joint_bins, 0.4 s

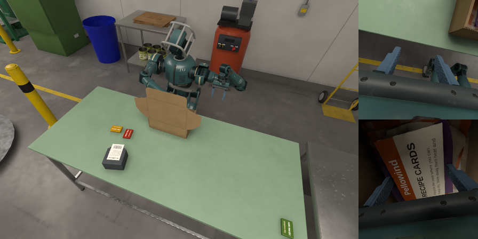R joints 101 -10 -98 55 -75 88 -26, 494 105 868, 0 0 -100, -100 0 0, 110. L joints 147 99 -95 131 106 -115 36, 277 396 1012, 37 1 -93, 0 -100 -1, 70. Torso joints 247. Base. Camera 1320 473 1857, -64 -23 -74, -36 93 2

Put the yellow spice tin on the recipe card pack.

149 128 142 120 138 150 115 255 128 128 128 128 128 128 128 162 128 128 128 128
